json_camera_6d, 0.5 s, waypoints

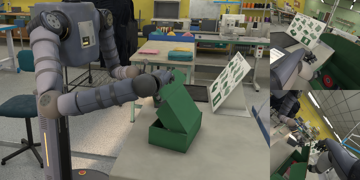R 101 2 1005, 34 53 78, 19 -85 49, 62, tips 15 8 124, 21 85 126, 4 86 125, -13 86 121, -28 88 109. L 176 26 1292, 52 75 -41, -79 23 -57, 36, tips 15 -22 124, 21 -73 125, 4 -72 125, -12 -72 121, -27 -74 109. Base. Camera 591, 2 -94 -34
{"right": {"position": [0.101, 0.002, 1.005], "rotation": [-0.919, 0.023, 0.393, 0.189, -0.849, 0.494], "gripper": 0.062, "thumb": [0.015, 0.008, 0.124], "index": [0.021, 0.085, 0.126], "middle": [0.004, 0.086, 0.125], "ring": [-0.013, 0.086, 0.121], "little": [-0.028, 0.088, 0.109]}, "left": {"position": [0.176, 0.026, 1.292], "rotation": [0.336, -0.614, -0.714, -0.788, 0.232, -0.571], "gripper": 0.036, "thumb": [0.015, -0.022, 0.124], "index": [0.021, -0.073, 0.125], "middle": [0.004, -0.072, 0.125], "ring": [-0.012, -0.072, 0.121], "little": [-0.027, -0.074, 0.109]}, "base": [0.000, 0.000, 0.000]}

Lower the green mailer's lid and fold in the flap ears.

{"right": {"position": [0.102, 0.003, 1.006], "rotation": [-0.920, 0.022, 0.392, 0.190, -0.849, 0.494], "gripper": 0.062, "thumb": [0.015, 0.008, 0.124], "index": [0.021, 0.085, 0.126], "middle": [0.004, 0.086, 0.125], "ring": [-0.013, 0.086, 0.121], "little": [-0.027, 0.087, 0.109]}, "left": {"position": [0.202, 0.008, 1.329], "rotation": [0.280, -0.346, -0.896, -0.914, 0.189, -0.358], "gripper": 0.062, "thumb": [0.015, -0.008, 0.124], "index": [0.021, -0.085, 0.125], "middle": [0.004, -0.086, 0.125], "ring": [-0.012, -0.086, 0.122], "little": [-0.027, -0.087, 0.109]}, "base": [0.000, 0.000, 0.000]}
